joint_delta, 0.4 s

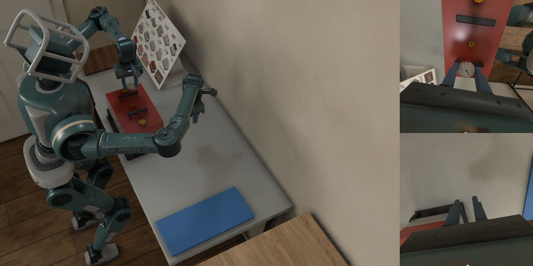R joints 100 35 -95 85 -82 91 50, 522 -175 995, 0 0 -100, -1 -100 0, 28. L joints 101 26 -79 116 106 -101 -5, 339 57 1056, 0 2 -100, -99 13 0, 38. Torso joints 377. Base. Camera -24 -1195 2319, 31 55 -78, 89 -46 3

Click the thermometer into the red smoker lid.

L494405483468480527557490 B500500500
